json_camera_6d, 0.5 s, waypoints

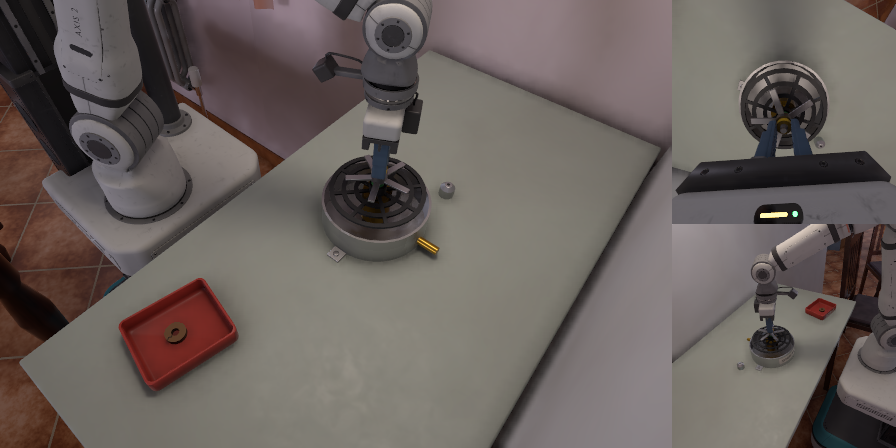R 67 -90 676, -1 62 78, 22 -76 61, 20. Camera 604, 1 -62 -79
{"arm": {"position": [0.067, -0.090, 0.676], "rotation": [-0.976, -0.177, 0.130, 0.219, -0.762, 0.609], "gripper": 0.020}}

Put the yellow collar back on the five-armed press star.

{"arm": {"position": [0.067, -0.089, 0.678], "rotation": [-0.976, -0.176, 0.130, 0.219, -0.762, 0.609], "gripper": 0.033}}
